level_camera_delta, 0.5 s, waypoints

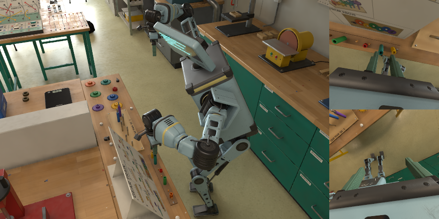R -72 769 1581, 0 100 0, -5 0 100, 110. L -66 1031 989, 0 100 0, -36 0 93, 30. Base. Camera 1131, -1 62 79, 100 1 0

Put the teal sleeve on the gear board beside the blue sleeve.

R500500500500500500500 L506503491499499501500 B500500500
